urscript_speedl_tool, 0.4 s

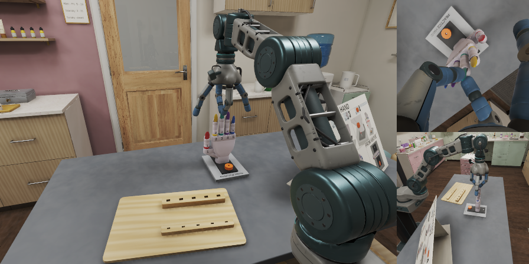R 86 228 699, 0 100 0, -27 0 96, 0, tips 0 -9 156, 97 0 155, 0 9 156, -97 0 156. Base. Camera 1322, 0 41 91, 100 0 0

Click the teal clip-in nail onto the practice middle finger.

speedl(in_tool([0.000, -0.002, -0.034, 0.00, 0.00, 0.00]), a=5)
rq_move(240)
set_thumb([0.000, -0.020, 0.003])
set_index([0.013, 0.000, -0.006])
set_middle([0.000, 0.020, 0.002])
set_ring([-0.013, 0.000, -0.006])
set_base([0.000, 0.000, 0.000])
